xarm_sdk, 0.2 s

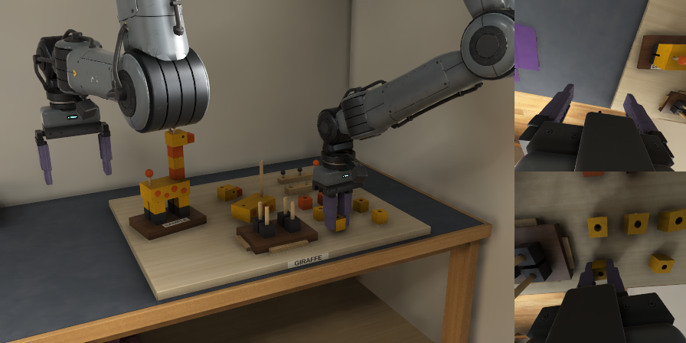R 200 -191 42, 0 0 -100, 7 -100 0, 24. L 320 300 200, 0 0 -100, 0 -100 0, 94. Base. Camera -684 421 522, 85 -41 -33, -44 -90 -2
right.set_servo_cartesian([200.4, -190.6, 42.3, 179.8, 0.3, 3.7])
right.set_gripper_position(217)
left.set_servo_cartesian([320.3, 300.1, 200.4, 180.0, 0.0, 0.0])
left.set_gripper_position(850)
base.move(0.0, 0.0, 0.0)

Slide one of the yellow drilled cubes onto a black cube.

right.set_servo_cartesian([207.1, -175.5, 74.3, 179.8, 0.3, 2.7])
right.set_gripper_position(136)
base.move(0.0, 0.1, 0.0)
